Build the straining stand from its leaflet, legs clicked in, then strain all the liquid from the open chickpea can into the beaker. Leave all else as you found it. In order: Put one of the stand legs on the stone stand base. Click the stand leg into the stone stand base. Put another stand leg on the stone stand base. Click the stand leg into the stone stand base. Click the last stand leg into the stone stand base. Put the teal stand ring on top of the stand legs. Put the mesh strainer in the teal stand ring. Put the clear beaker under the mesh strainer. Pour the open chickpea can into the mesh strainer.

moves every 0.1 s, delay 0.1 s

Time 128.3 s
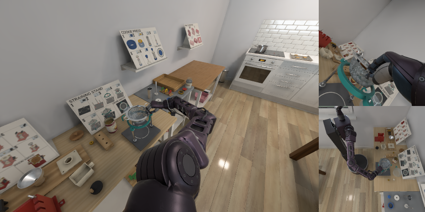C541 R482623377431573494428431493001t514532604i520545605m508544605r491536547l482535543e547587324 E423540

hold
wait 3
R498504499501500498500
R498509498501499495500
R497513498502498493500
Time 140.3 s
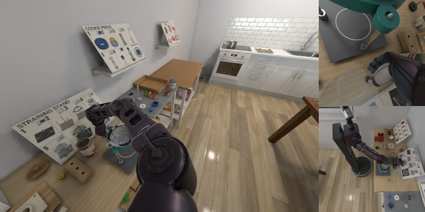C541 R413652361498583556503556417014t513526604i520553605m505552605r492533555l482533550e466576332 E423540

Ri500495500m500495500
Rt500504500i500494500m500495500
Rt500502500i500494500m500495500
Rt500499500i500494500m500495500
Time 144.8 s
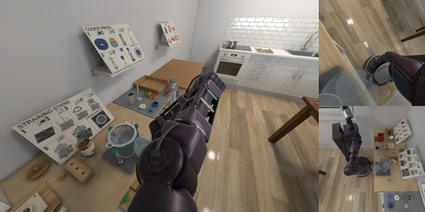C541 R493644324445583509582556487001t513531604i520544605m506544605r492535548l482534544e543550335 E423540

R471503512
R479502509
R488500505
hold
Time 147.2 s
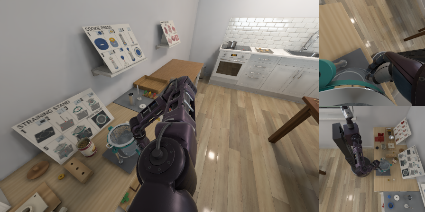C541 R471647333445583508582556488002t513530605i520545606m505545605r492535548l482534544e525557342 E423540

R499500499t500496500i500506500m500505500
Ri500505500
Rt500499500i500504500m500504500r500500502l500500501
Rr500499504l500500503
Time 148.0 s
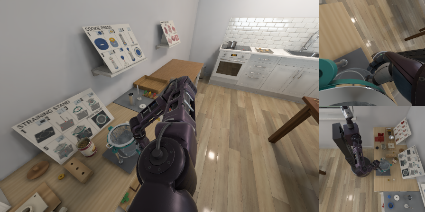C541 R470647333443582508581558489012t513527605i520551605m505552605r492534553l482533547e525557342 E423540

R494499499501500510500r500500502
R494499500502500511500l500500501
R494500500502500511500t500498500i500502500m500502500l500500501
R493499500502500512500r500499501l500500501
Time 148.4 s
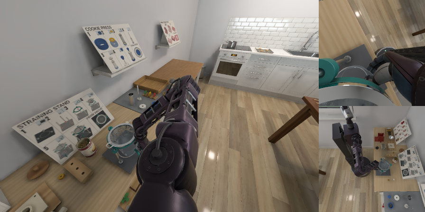C541 R467646334433573510573568490012t513527605i520552605m505552605r492534555l482533549e528556342 E423540

R492499500501500511500
R493499500501500510500
R493500500501500509500
Re504503499
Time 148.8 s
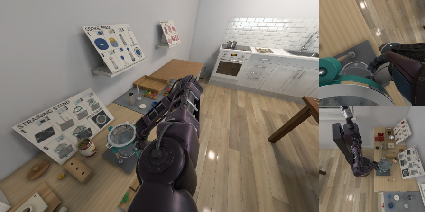C541 R465646334423563511562578491016t513525605i520554605m506554605r492534556l482533550e530556341 E423540

hold
hold
hold
hold
R506494498
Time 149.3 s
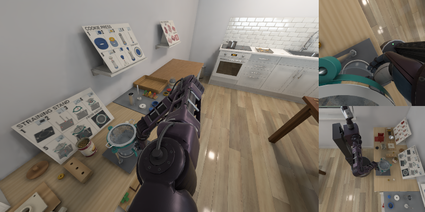C541 R464645334421560511560580491016t513525605i520554605m505554605r492534556l482533550e531556341 E423540

R514488497
R522483496
R525483494
R524488493
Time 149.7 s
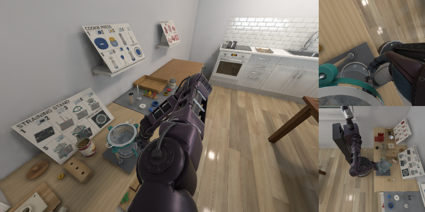C541 R470641333421561511560580491016t513525605i520554605m505554605r492534556l482533550e536553338 E423540

R519493492e522493488
R511498494e513497493
hold
hold
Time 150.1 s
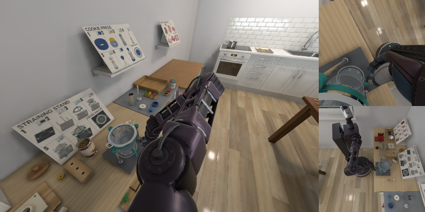C541 R476639331421560511560580491016t513525605i520554605m505554605r492534556l482533550e544550334 E423540

hold
hold
hold
B500501499
B501508493
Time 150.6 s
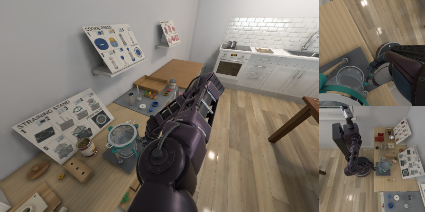C541 R476639331421560511560580491016t513525605i520554605m505554605r492534556l482533550e544550334 E423540

B503521482
B506537469
B509549459
B511557452
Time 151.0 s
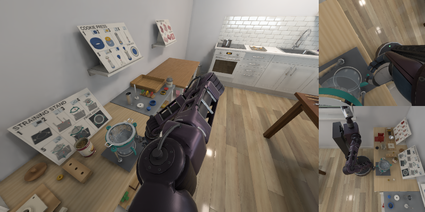C541 R476639330421560511560580491016t513525605i520554605m505554605r492534556l482533550e544550331 E423540

B511560449
R499501501 B510559450
B509554454
B508543463
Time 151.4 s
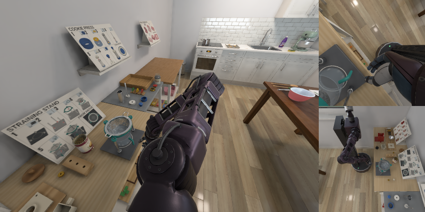C540 R476639331421560511560580491016t513525605i520554605m505554605r492534556l482533550e544550334 E423540

B505529475
B502514488
hold
hold
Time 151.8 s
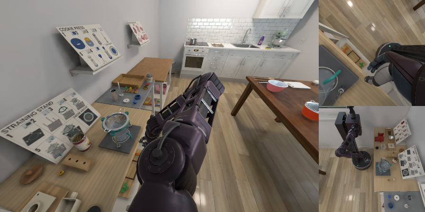C540 R477639332421560511560580491016t513525605i520554605m505554605r492534556l482533550e545550335 E423540

hold
hold
hold
hold
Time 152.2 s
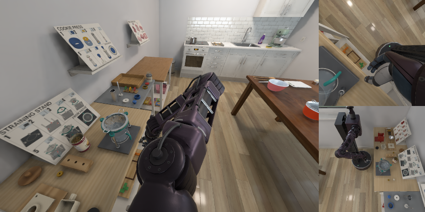C541 R476639331421560511560580491016t513525605i520554605m505554605r492534556l482533550e544550333 E423540

hold
hold
hold
hold
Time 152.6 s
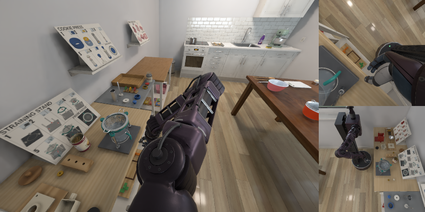C541 R476639331421560511560580491016t513525605i520554605m505554605r492534556l482533550e544550334 E423540

R493494500497503500500t500490500i500510500m500510500
R486488501493507501500t500478499i500521500m500520500
R479481503489511501500t500471500i500531500m500527501
R474477504487514501500t500475499m500527500
R471474504486516501500t500484498
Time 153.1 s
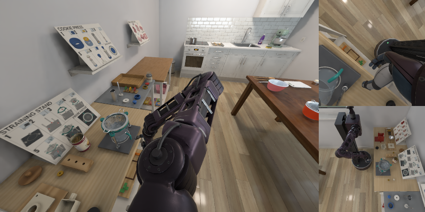C541 R472635332421561512558579481055t513506605i520574607m506572606r492534556l482533550e543549334 E423540

R470473503485517502500i500505498
R471473504485517502500i500503499
R471473505485516502500
R472474505485516502500
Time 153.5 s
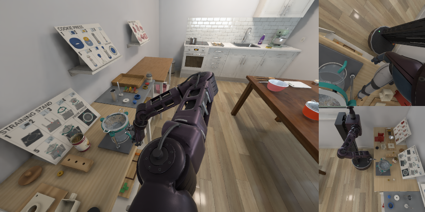C541 R462625334424562517550574454080t513490603i520588605m506590605r492534556l482533550e541550336 E423540

R472474505486517502500
R473475505486517502500
R473475505486517502500
R474476505485517502500
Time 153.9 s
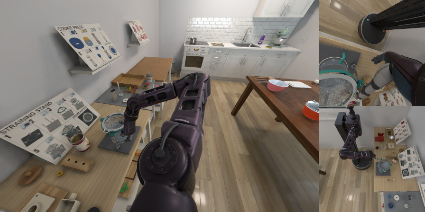C541 R452616336426564522536564432080t512490603i520589604m506590605r492534556l482533550e536552338 E423540

R475478504486517502500
R475479504486517502500
R475479503486516503500
R475480503485516503500
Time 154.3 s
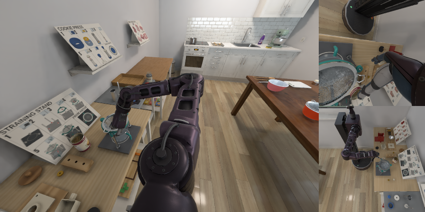C541 R443607338430567525517550415080t512490603i520589604m506590605r492534556l482533550e531553340 E423540

R476481502485516503500
R476483501485516503500
R476484500485516504500
R476486499484516504500
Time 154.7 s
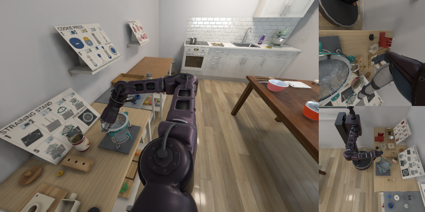C541 R434600340433569526497532405080t512490603i520589604m506590605r492534556l482533550e526554342 E423540

R476488498484515504500
R476489496484515504500
R476491495484514504500
R475492494483513504500
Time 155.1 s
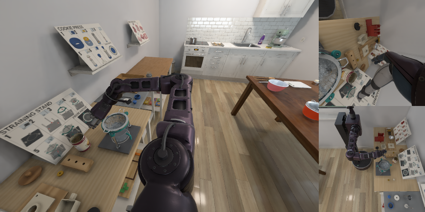C541 R425596340435572525476511404080t512490603i520589604m506590605r492534556l482533550e522555343 E423540

R475494493483513504500
R474495492482513504500
R474496492482513504500
R474498491482512504500
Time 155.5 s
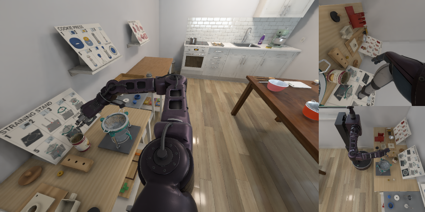C541 R415593337435574520459488409080t512490603i520589604m506590605r492534556l482533550e517556344 E423540

R474499491482512504500
R474500491481511504500
R474500491481511504500
R474501492481511504500
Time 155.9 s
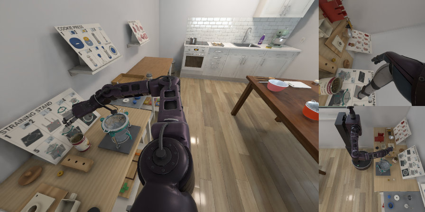C541 R406593334434574512448465422080t512490603i520589604m506590605r492534556l482533550e510558345 E423540

R474501492481511503500
R475502492481511502500
R475502493481511502500
R477502494481511502500
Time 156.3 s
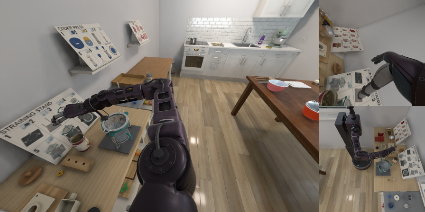C541 R396594332432573502439446442080t512490603i520589604m506590605r492534556l482533550e503561345 E423540

R478503496482511502500
R480503496481511502500
R480504497481512501500
R482504498481512501500
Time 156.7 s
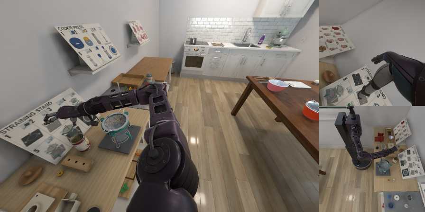C541 R387595330430571494434433466080t512490603i520589604m506590605r492534556l482533550e498567344 E423540

R484505499482512501500
R486506500482512501500
R488506501482513500500
R489507501482513500500
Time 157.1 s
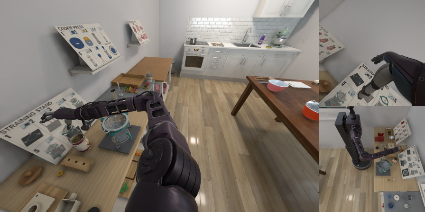C541 R381597330428569488432427494080t512490603i520589604m506590605r492534556l482533550e494576342 E423540

R491508501482513500500
R493509501482513501500e497532487
R495509501482514501500e498533485
R497510501483514501500e499534483
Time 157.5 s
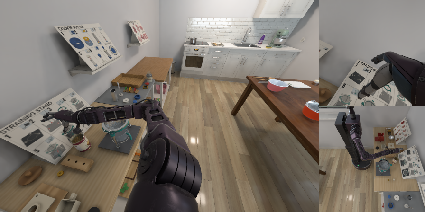C541 R377600331426565484433429523080t512490603i520589604m506590605r492534556l482533550e492585338 E423540

R498510501483514501500
R499511501483515501500
R501513501483515501500
R503513501484516501500
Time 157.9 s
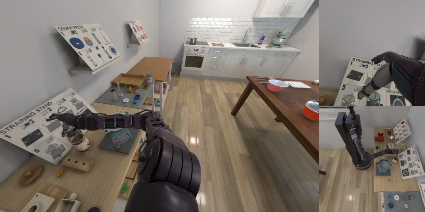C541 R376604332422560483440437550080t512490603i520589604m506590605r492534556l482533550e491597332 E423540

R504514501485516502500
R505514500485516502500
R505516500485516502500
R507516499486517502500e498526470
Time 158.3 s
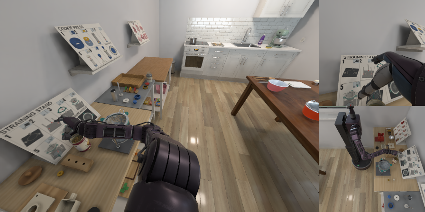C541 R377609333418556487454449573080t512490603i520589604m506590605r492534556l482533550e491609322 E423540

R508517499486517503500
R509517498487518504500
R510518497487518504500
R511519496488518504500
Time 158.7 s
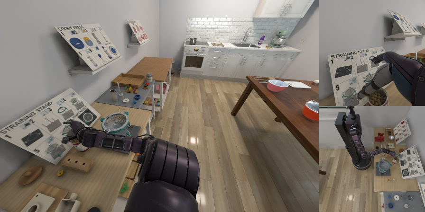C541 R380616333414551496474463589080t512490603i520589604m506590605r492534556l482533550e490619310 E423540

R511519496488518504500
R512521496489519505500e495517459
R513521496490519505500e495514461
R514522495491520506500e497510468
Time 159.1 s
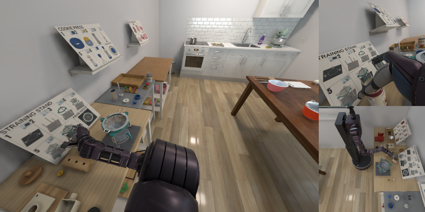C540 R384623333412546508497477597080t512490603i520589604m506590605r492534556l482533550e488627295 E423540

R514522494492520506500e499506478
R515524493492520506500e500503486
R514524494493520507500e498502491
R510528496493520507500e493499495
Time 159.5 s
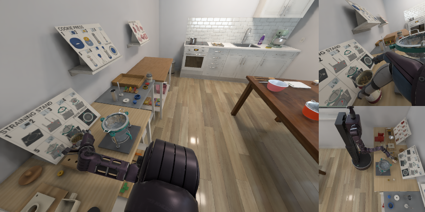C540 R390631332413542526524489597080t512490603i520589604m506590605r492534556l482533550e488630286 E423540

R504530499494519506500e486498495
R494528504496513504500
R486523507
R488513506
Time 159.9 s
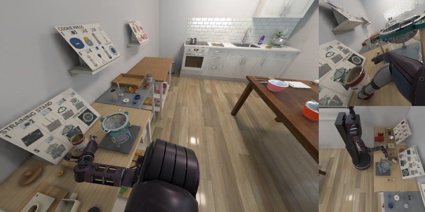C540 R392642332418537543546499589080t512490603i520589604m506590605r492534556l482533550e483629283 E423540

hold
R500500499
R500499499
hold
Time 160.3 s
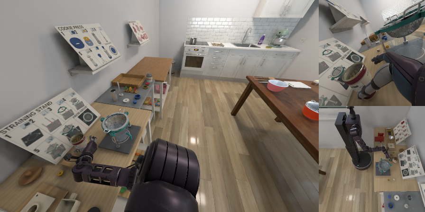C540 R389645334418537544547500588080t512490603i520589604m506590605r492534556l482533550e480628284 E423540

hold
Rt500499500i500501500
Rt500494498i499507497m499504498r500499504l500500501
Rt498487493i498513493m499511494r498508525l500500513
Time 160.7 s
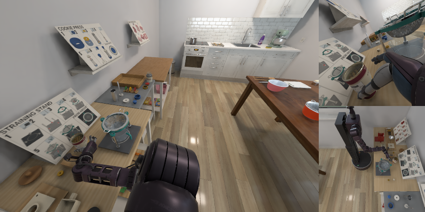C540 R389645334418537543547500588080t512489603i520589604m506590605r492533556l482533550e480628284 E423540

Rt499483489i498517488m498515490r496537540l497517534
Rt500485488i498515488m498515488r496567530l493553532
Ri499510491m499511491r496567508l491571507
Ri500505495r502539495l494555487
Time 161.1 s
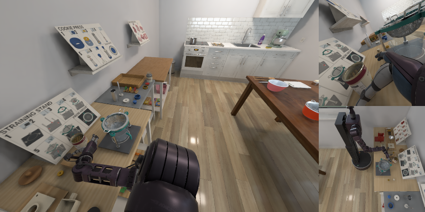C540 R389645334418537543547500588080t512471592i518607593m503606594r487580598l477564589e480628284 E423540

Rt501498498r502518492l499523486
Rr502508495l501507493
R497502501t500506506i500488509m500488509r501491507l503493507
R491505505t500511509r500489509l502495506
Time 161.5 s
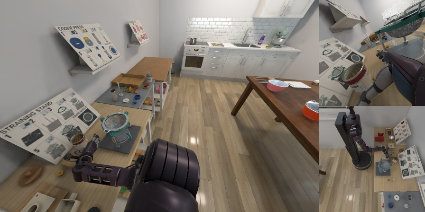C540 R389645334418537543547500588080t513469589i518610590m503610591r489609589l475603572e480628284 E423540

R485508508t500511508i500488508m500489508r500489508
R481509510t500508505l500496503
R481508510t500502502i500499500m500500499
R481506509t500501500i500496502m500498501
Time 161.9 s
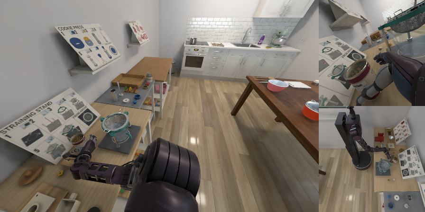C540 R383648337418537544547500588080t513481599i518596599m503598601r489597598l477594581e474625285 E423540

R483504508t500497498i500500501m500499501
R484503507t500501500
R489502506t500508503i500498500m500498500
R494500503t500502501i500500499m499500500
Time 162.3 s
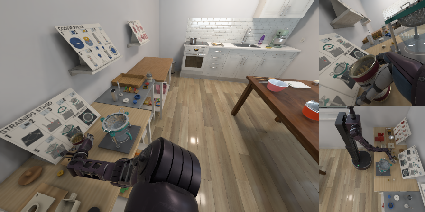C540 R377650341418537544547500588080t513481599i518596600m503597601r489597598l477592583e466620287 E423540

Rt500504501i500497501m500498500
Rt500497499i500502500m500501500
Rt500503502i500499501m500496502r500495503l500493505
Ri500498502m500497503
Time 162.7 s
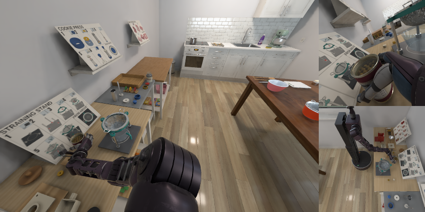C540 R376650342418537543547500588080t513484600i518595601m503596601r489597598l477592583e463619287 E423540

Ri500496503m500496503r500495503
Rt500504502i500496502m500496502r500495502l500496502
Ri500493503m500495502r500495501l500496502
Rt500503502m500495501r500495501l500495502
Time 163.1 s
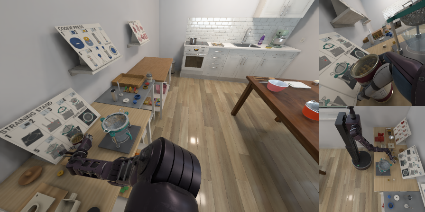C540 R376650342418537543547500588080t512488602i518591603m503591605r489590602l477582589e463619287 E423540

Rt500504501m500496500r500495500l500495502
Ri500501500m500496500r500495500
Rt500506501m500495500r500496500l500492501
Rt500502501m500495500r500495500
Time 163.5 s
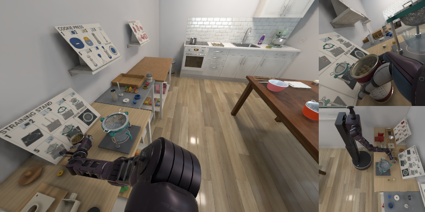C540 R376650342418537543547500588080t512490603i518589604m503585605r490584602l477576591e463619287 E423540

Rm500495500r500495500l500498500
Rm500495500r500495500l500500501
Rm500495500r500499500
Rt500510502i500495501m500498500r500499500l500506498
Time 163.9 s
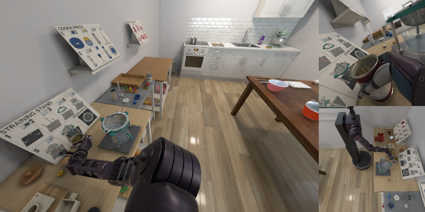C541 R376650342418537544547500588080t512491604i518588604m503580605r490579602l477575592e463619287 E423540

Rt501521504i500490503m500496500r500499500
Rt501529503i500486503m500493500r500497500
Rm500492500r500496500
Rm500491500
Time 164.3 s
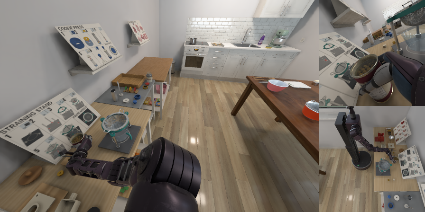C540 R376650341418537543547500588073t513497605i517584606m503580605r489580602l477578591e463619287 E423540

Rt500523501r500494501
hold
hold
hold
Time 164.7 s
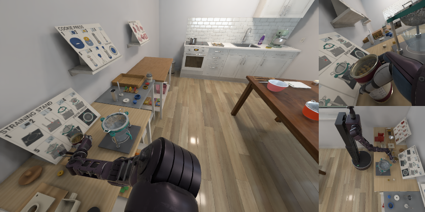C540 R376650342418537544547500588070t513498605i517583606m503580605r489579602l477578591e463619287 E423540

hold
R501499499
hold
hold
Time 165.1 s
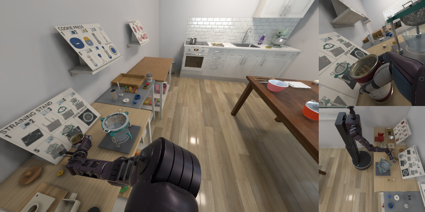C540 R376650342418537543547500588070t513499605i517583606m503580605r489579602l477578590e463619287 E423540

R501488499
R502476500500499500500
R506461501500496500500t502526501i500488502m500490499r500497500l500498501
R512452503500492500500e527510513
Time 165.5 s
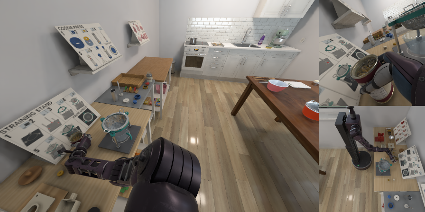C541 R376645342418538543546500589070t511499605i517583606m503580605r489579602l477579590e465620287 E423540

R517446506500490501500e531509520
R519445509500489501500t502527500i500487502e530505525
R520445510500490501500e525501526
R519446511501491500500e520497527
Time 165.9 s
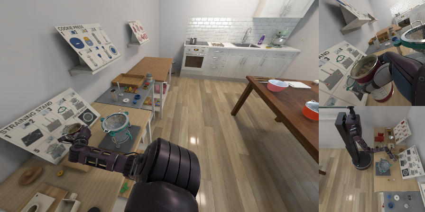C541 R382627344413538532535501594069t511499605i517582606m502580605r489580602l477577591e475623293 E423540

R521446512501494500500e516493527
R523449513501495500500e515492527
R531454514500496501500e522492528
R539462514500495501500e531493528
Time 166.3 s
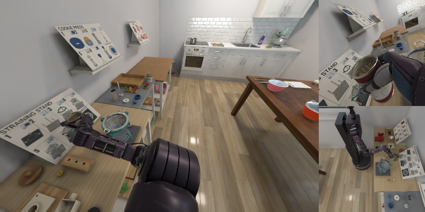C541 R390608349411538525527500596069t511499605i517582606m502580605r489580602l477577591e482621303 E423540

R547471514500495500500e542493526
R551477515501495500500e548492524
R553483515501496500500e552492520
R553487516e554491515
